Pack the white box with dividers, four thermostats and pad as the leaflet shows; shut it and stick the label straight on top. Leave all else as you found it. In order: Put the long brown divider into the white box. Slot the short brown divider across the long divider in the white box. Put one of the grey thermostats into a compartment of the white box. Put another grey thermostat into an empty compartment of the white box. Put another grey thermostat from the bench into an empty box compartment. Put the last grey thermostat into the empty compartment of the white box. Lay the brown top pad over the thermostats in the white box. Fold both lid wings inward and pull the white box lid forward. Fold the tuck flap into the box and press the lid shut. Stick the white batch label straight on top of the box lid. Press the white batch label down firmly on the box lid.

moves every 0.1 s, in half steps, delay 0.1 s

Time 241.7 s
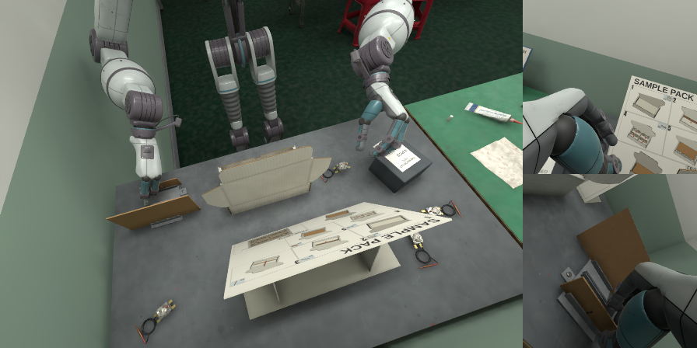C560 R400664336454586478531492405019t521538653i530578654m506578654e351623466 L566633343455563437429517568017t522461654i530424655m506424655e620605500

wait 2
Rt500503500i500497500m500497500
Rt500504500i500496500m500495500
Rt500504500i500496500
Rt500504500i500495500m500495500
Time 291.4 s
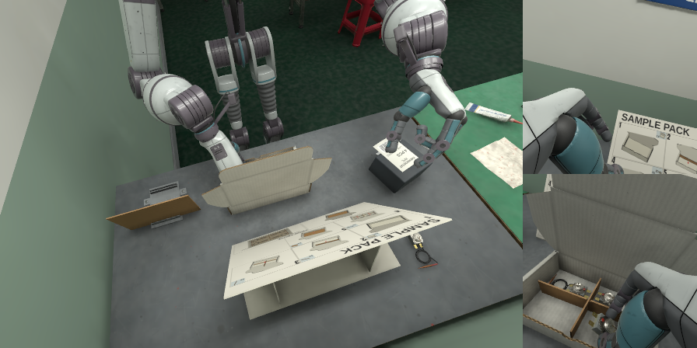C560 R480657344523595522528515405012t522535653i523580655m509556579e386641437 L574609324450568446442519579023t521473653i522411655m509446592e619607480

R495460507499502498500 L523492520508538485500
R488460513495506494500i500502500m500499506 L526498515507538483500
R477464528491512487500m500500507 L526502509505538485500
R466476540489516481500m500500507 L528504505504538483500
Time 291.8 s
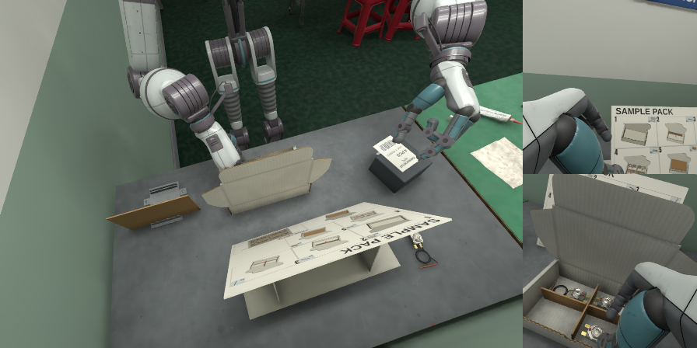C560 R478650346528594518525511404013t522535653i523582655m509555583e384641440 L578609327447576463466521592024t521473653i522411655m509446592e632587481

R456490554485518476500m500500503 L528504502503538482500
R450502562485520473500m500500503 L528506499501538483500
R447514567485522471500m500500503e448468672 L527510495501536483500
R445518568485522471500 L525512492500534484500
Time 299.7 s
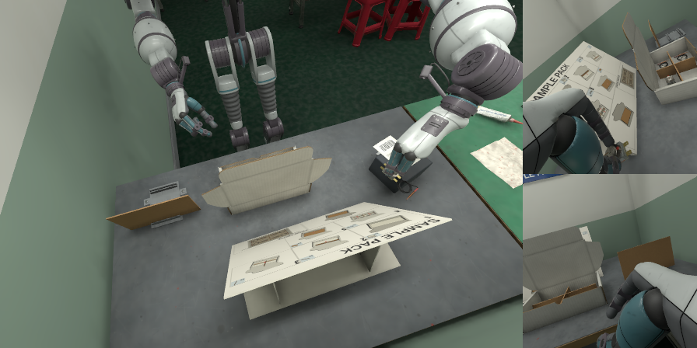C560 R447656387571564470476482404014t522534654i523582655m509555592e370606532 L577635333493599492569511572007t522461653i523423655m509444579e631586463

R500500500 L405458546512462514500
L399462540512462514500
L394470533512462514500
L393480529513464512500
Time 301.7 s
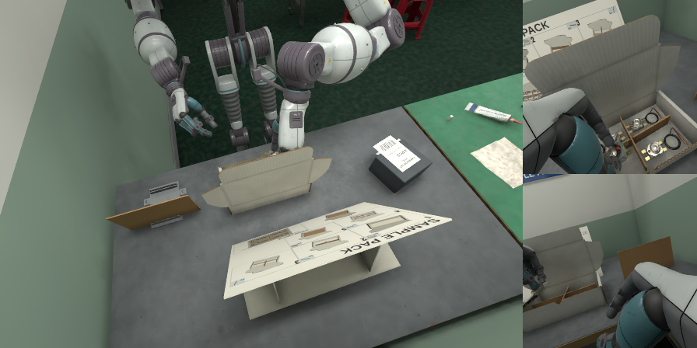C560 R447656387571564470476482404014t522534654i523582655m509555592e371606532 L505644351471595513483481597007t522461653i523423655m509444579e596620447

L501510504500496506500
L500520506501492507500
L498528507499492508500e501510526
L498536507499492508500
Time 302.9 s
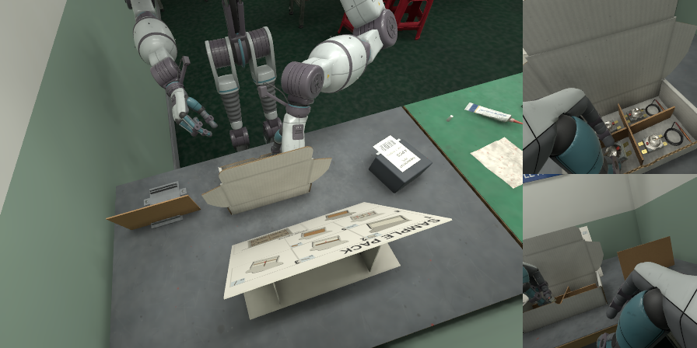C560 R447656387571564470476482404014t522534654i523582655m509555592e371606532 L504657353462592510477480595007t522461653i523423655m509444579e595624457

L500502500t501497499i501505498
Lt501498500i501504499m500501501
Lm500501502
hold
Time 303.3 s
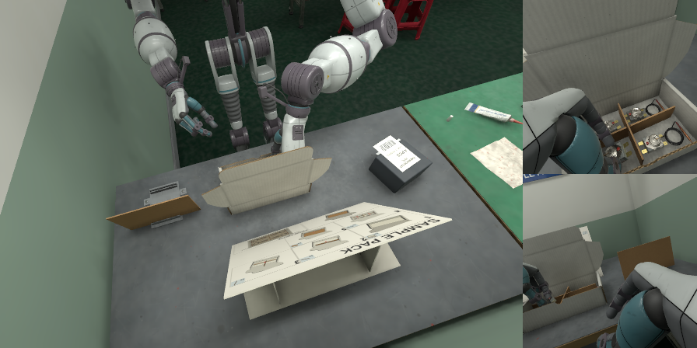C560 R447656387571564470476482404014t522534654i523582655m509555592e371606532 L504658353462592510477480595008t522462653i524423655m509445580e595624457

Lt500498499i500502499m500500501
Lt500500499i500500499m500499499
Li500499500
Lt500501500
Lt500501500i500499500
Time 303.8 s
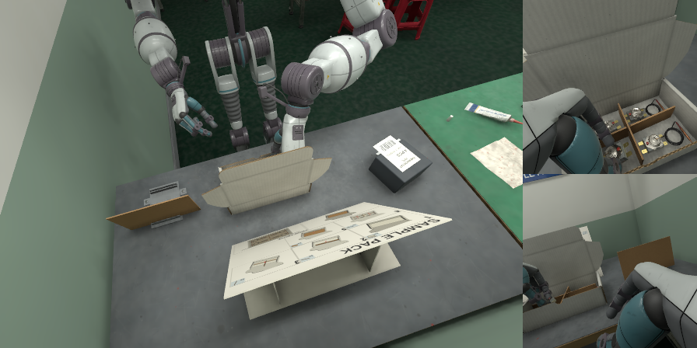C560 R447656387571564470476482404014t522534654i523582655m509555592e371606532 L504658353462592510477480595010t522463653i524422654m509444580e595624457

Lt500502501i500498500m500501501
Lt500502500i499497500m500501506
Li499497500m500500507
Lt500501500i499498500m499500507
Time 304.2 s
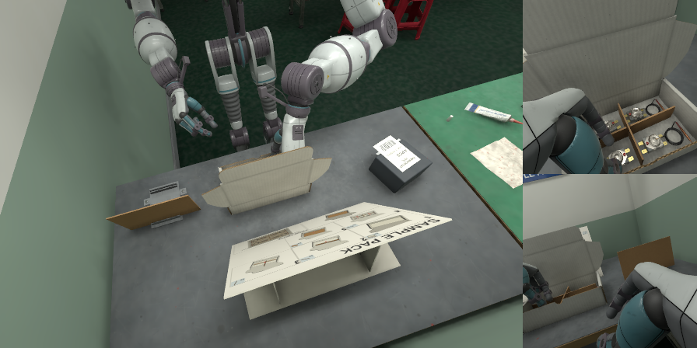C560 R447656387571564470476482404014t522534654i523582655m509555592e371606532 L504658353462592510477480595012t522465653i523420655m509445583e595624457

L500498500m499499504
L500490500
L500478500t500501500m500500502
L500466500m500500502
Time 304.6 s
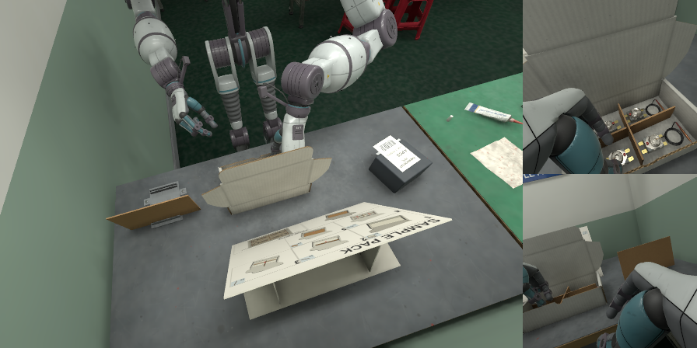C560 R447656387571564470476482404014t522534654i523582655m509555592e371606532 L504657353462592510477480595014t522466653i523418655m508444588e595624456

L500460500m500500502
L500462500m500500502
L500470500m500500502
L500482500i500499500
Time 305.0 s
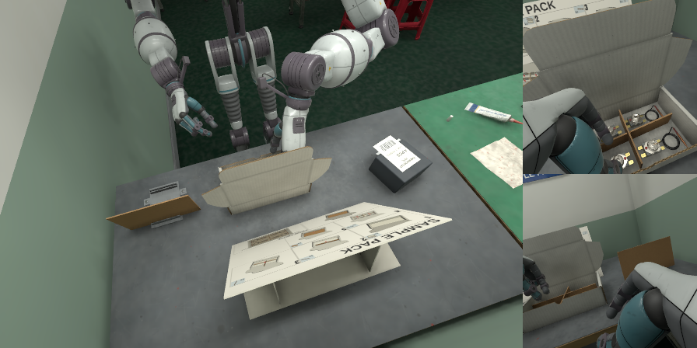C560 R447656387571564470476482404014t522534654i523582655m509555592e371606532 L504649353462592510477480595014t522466653i523418655m508445590e596623454

Lm500501502
hold
hold
Lt500502501i500498501m500500502
Lt499511503i500486503m499499514
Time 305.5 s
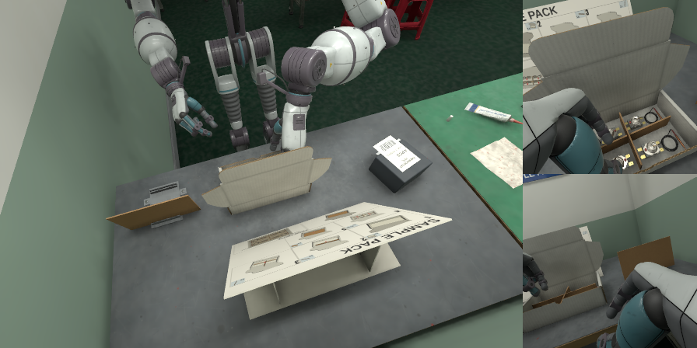C560 R447656387571564470476482404014t522534654i523582655m509555592e371606532 L504648353462592510477480595015t521466653i523417655m508446593e596623454

Lt499528503i501474503m498488538
Lt500538500i504463499m497454556
Lt501537496i503468496m498428546
Li506478496m499436524
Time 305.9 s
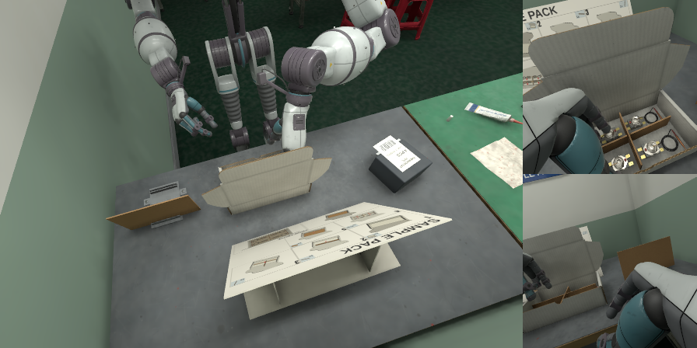C560 R447656387571564470476482404014t522534654i523582655m509555592e371606532 L504648353462592510477480595089t521503655i526380656m505407650e596623454

Lm500468504
Lm500488499
hold
hold
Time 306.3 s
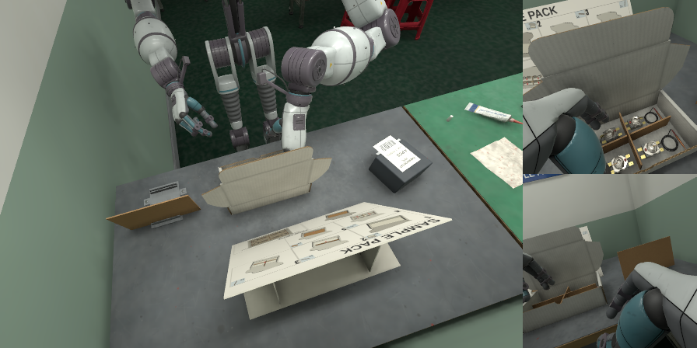C560 R447656387571564470476482404014t522534654i523582655m509555592e371606532 L504648353462592510477480595119t522514652i530370653m505371654e596623454

hold
L489496499t500494501i500504501m500503500e498498491
L476490500498500501500t500490501i500508501m500506500
L453480498497500503500t500488501i500511501m500509500
L434474497495498504500t500489500i500511500m500510500
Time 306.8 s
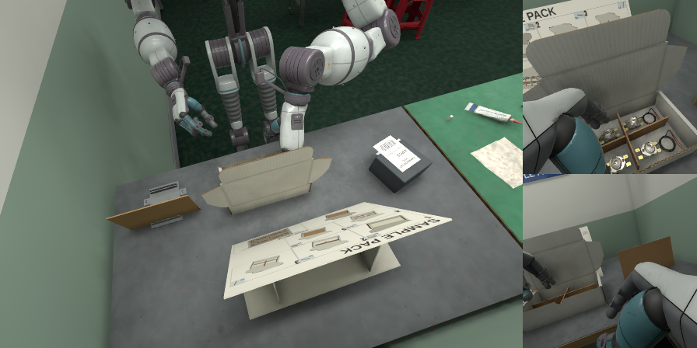C560 R447656387571564470476482405014t522534654i523582655m509555592e371606532 L502647352462592510477480595114t522509653i530375655m505373654e595623452

L411464492493498504500t500489500i500510500m500511500
L400458489493496504500t500489500i500510500m500511500e429522448
L395454482491494505500t500489500i500510500m500512500e422520443
L397454478490494506500t500489500i500511500m500511500e418518444
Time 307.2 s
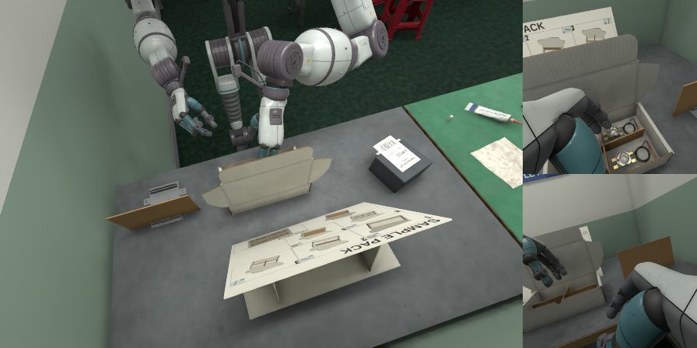C560 R447656388571564470476482405014t522534654i523582655m509555592e371606532 L484639351459591505475484595084t522493653i530390655m506388654e580628442

L397458476491494508500t500488500i500511500m500511500e413518448
L399458471489492509500t500489500i500511500m500511500e411514450
L400460464489490509500t500491500i500511500m500512500e411510452
L402464458488490510500t500492500i500511500m500512500e412506457
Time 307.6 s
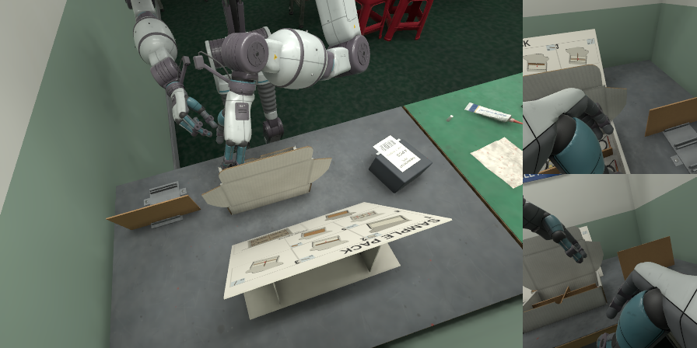C560 R447656387571564470476482405014t522534654i523582655m509555592e371606532 L463630345454589497471488595057t522480653i530403655m506402654e563631432

L406468449488492510500t500492500i500512500m500511500e416502461
L411478442486494512500t500491500i500512500m500511500e423498466
L423490429485496513500t500491500i500506500m500510500e440498473
L436502420483500514500t500492500i500505500m500505500
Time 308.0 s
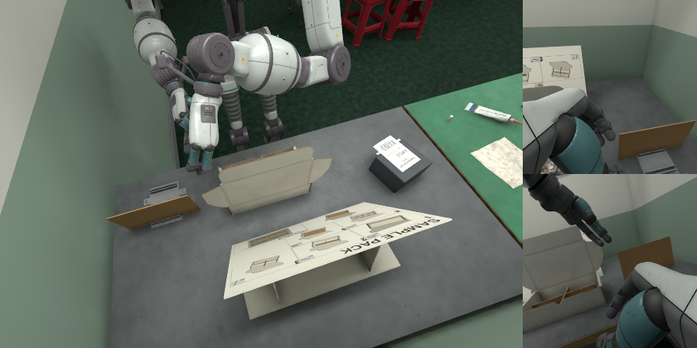C560 R447656387571564470476482405014t522534654i523582655m509555592e371606532 L444624334448584487467494594033t522470653i530418655m506416654e547630424

L456514422485502513500t500497500m500503500
L471518430486504512500t500497500
L485520446489502509500t500498499i500503499m500502500
L495514464492502507500t499500500i500500499m500501500
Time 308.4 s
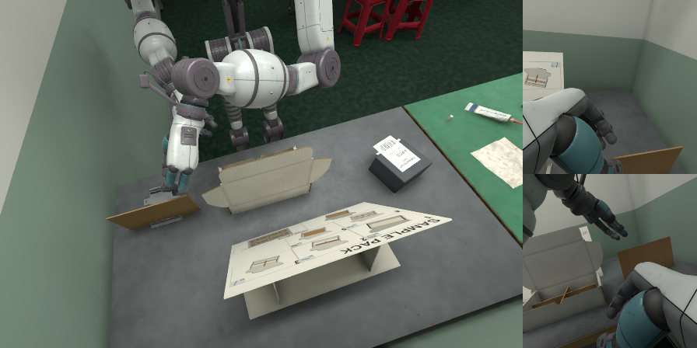C560 R447656387571564470476482404014t522534654i523582655m509555592e371606532 L435626319441579481469499595024t522465653i530421655m506420654e542629421

L503508482t499499500
L505504493497500503500i500499500
Lt500499500
Li500500501
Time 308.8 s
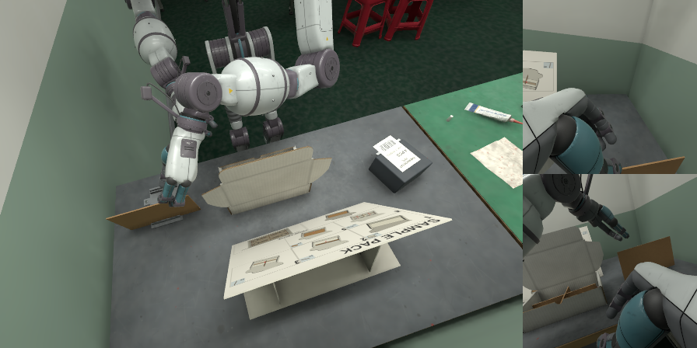C560 R447656387571564470476482404014t522534654i523582655m509555592e371606532 L435628315439577479469501595022t521464653i530421654m506421654e542630422

hold
L496502498e502496496
L487506498
L476512494
